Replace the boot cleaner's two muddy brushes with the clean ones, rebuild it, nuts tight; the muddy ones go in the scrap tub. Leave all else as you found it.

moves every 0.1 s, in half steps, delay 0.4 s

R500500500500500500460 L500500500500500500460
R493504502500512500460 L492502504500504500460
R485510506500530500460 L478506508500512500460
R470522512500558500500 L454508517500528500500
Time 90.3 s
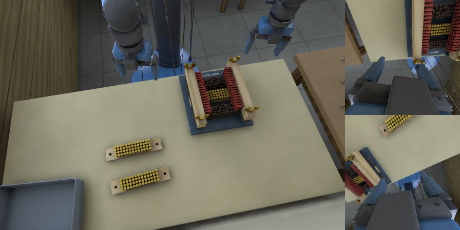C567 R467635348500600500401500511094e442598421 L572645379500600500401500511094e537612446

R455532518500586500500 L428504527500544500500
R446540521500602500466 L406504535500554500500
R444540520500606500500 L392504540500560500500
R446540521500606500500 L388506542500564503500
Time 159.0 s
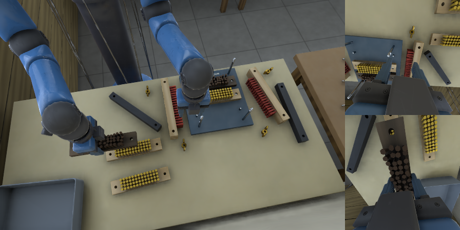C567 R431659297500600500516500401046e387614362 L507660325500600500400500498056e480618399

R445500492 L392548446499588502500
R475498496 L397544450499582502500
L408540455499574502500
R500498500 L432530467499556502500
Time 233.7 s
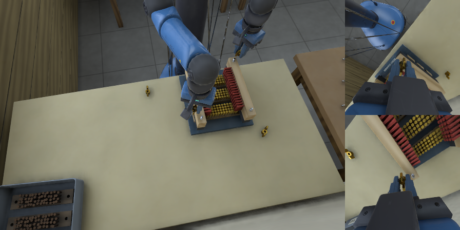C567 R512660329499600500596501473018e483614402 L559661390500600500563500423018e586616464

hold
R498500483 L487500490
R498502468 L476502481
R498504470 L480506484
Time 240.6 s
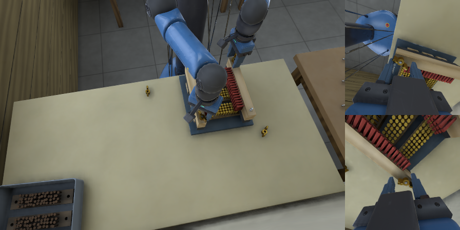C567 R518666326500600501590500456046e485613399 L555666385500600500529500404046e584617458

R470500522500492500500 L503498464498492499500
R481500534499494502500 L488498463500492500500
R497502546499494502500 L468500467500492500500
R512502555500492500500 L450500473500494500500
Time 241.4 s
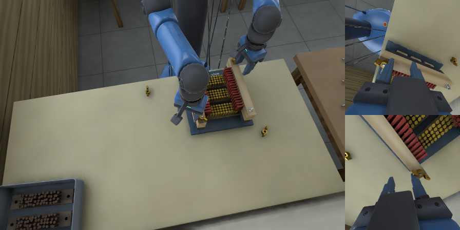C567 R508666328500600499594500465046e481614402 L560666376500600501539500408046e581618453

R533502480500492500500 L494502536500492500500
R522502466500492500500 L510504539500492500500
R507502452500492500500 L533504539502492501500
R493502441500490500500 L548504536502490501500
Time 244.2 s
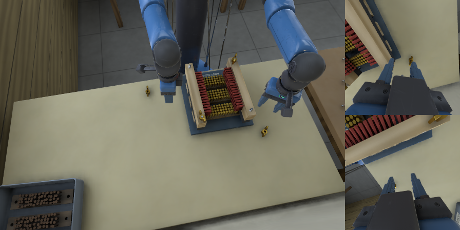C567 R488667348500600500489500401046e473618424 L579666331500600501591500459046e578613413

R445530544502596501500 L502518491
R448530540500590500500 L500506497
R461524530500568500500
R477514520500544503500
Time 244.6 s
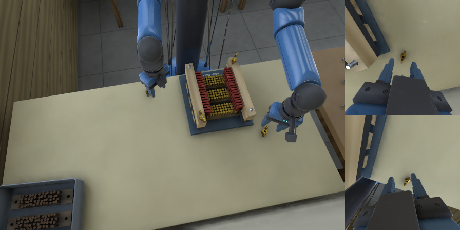C567 R476674358500600500423500436046e471618436 L585679320500600501593500463046e581606398

R489506507500520503500
R497502500500506500500
R500500500
hold
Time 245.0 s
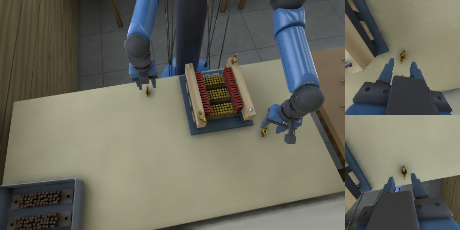C567 R466680365501600500400501490046e474616444 L585681319500600500593500463046e581605397

R500500500 L500500500500502500500
R500510500 L500508500500510500500
R500526500 L502522501500518500500
R500546500 L500544503500514500500
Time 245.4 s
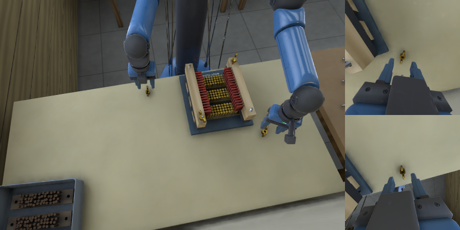C567 R465681366500600500400500496046e474616445 L585681319500600500593500463046e581605397

R500558500 L500558500
R500548500 L500552500
R500532500 L500534500
R500516500 L500516500
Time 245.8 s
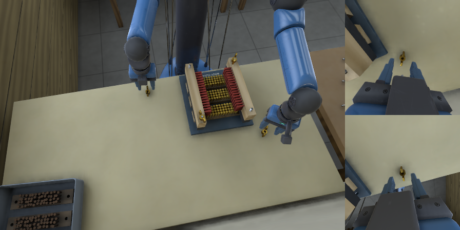C567 R465685366500600500400500496046e474616445 L585685319500600500589500455046e581605396

hold
hold
hold
R500498500500500500460 L500500500500500500460
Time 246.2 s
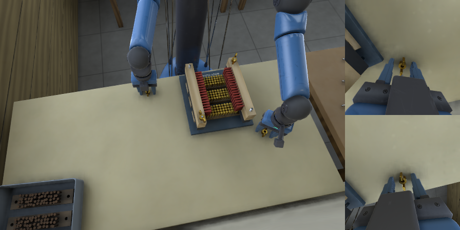C567 R465695366500600500400500496046e474617443 L585695319500600500589500455046e581602392

R500500500500500500460 L500500500500500500460
R500500500500500500460 L500500500500500500460
hold
L500498500500500500468
R499500502500500500465
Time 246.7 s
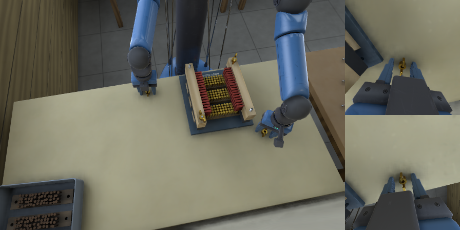C567 R465695366500600500400500496046e474617443 L585695319500600500589500455046e581602391

hold
R500500500
R500496500 L500496500
R500482500 L500482500
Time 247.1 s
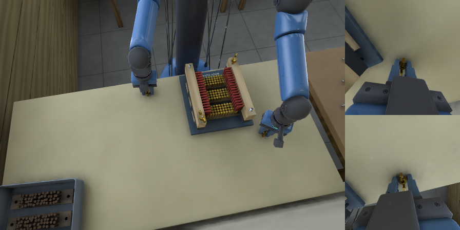C567 R465695366500600500400500496020e474617443 L585695319500600500589500455018e581602391

R500462500 L499462502
R502438501 L499438502
R506422502500498500500 L498418503500506500500
R526420505500492500500 L489410511500532500500
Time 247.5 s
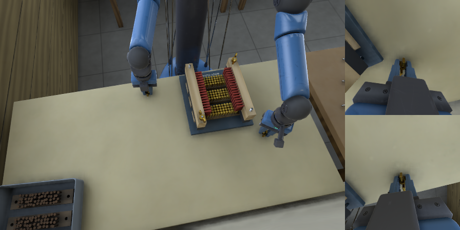C567 R465694366500600500400500496018e474617443 L585694319500600500589500455018e581602392

R554428509500486500500 L476410521503558500500
R584440516500480500500 L462422529503582500500
R608448518501474498500 L456436534500598500500
R618454521501472498500 L456452537500602500500
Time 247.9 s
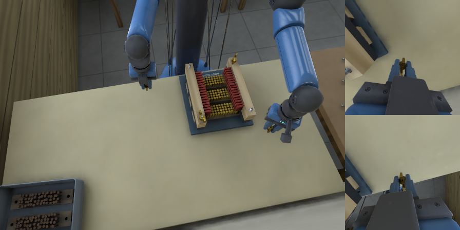C567 R466682366500600500400500495018e474616445 L585681319500600499588500453018e581606398

R618456521501472498500 L458466533503596500500
R610462518501472498500 L467488525503574500500
R599472517501476498500 L479504517500546500500
R573492511501484498500 L491508508500522500500
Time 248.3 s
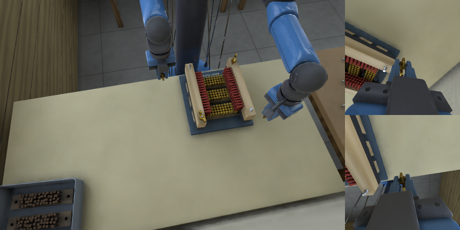C567 R486666370499600499402499478018e468616448 L576663326500600499539499408018e578610405

R545510507501490498500
R520510503
hold
R500500500
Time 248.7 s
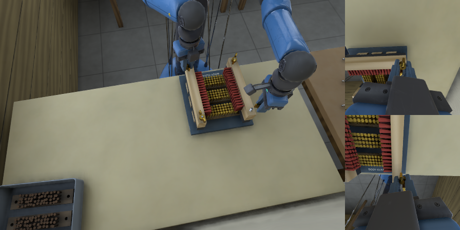C567 R508659374499600499408499460018e464617439 L570661331501600500492500400018e576612410

hold
R500500503 L497500500
R495502516 L483500502
R488502529 L470502502
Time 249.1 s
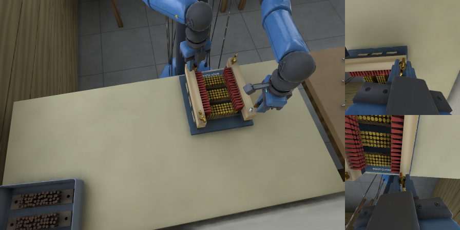C567 R512661374500600500410500457018e464617436 L570661331501600500491500400018e576612410

R487504526 L475504503
R490506515 L485506503
R495512506 L493510502
R502514501 L498514499500502503500
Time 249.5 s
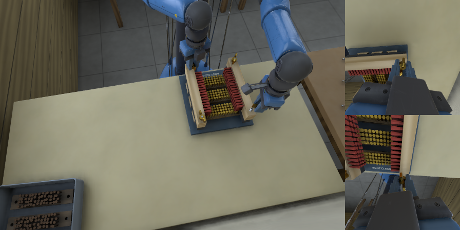C567 R512661377500600500410500457018e463617437 L567661331501600500491500400018e575612410

R503518500500510500500 L501518498500512503500
R500520500500528500500 L501520498500528500500
R500512500500560500500 L499514502498560499500
R500502500500588500500 L499502502498588499500
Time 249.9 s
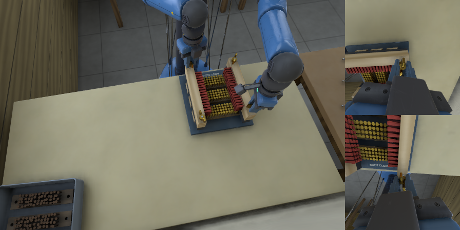C567 R510663380500600500410500457018e460616441 L564663332500600500491500400018e574612411

R500502500500598500500 L499500502500598500500
R500502500500590500500 L499500502500590500500
R500502500500556500500 L499500502500556500500
hold
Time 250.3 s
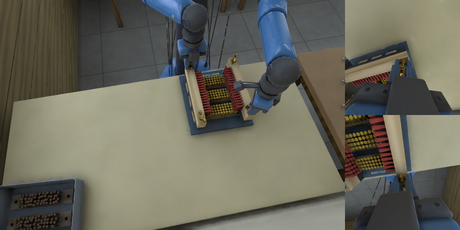C567 R510666379500600500401500490018e460616441 L564666332500600500458500409018e574612411

hold
hold
R500500500500500500500
hold
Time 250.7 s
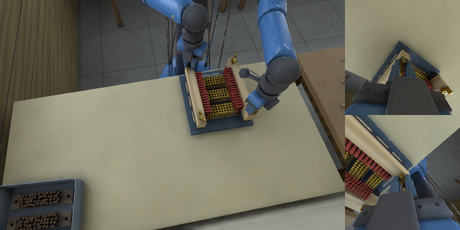C567 R510666379500600500409500540018e460616441 L564666332500600500418500442018e574612411

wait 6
R500500500500500500528 L499500502502500501528
hold
L499500502500500500500
hold
hold
hold
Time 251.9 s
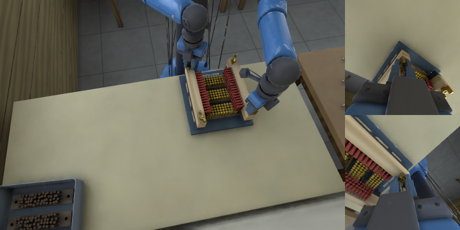C567 R510666379500600500409500542018e460616441 L564666332500600500418500443018e574612411

R503498502 L502498497
R513498513500494500500 L506496482500494500500
R524496521500490500500 L508494468500490500500
R531496525500490500500 L505494461500490500500
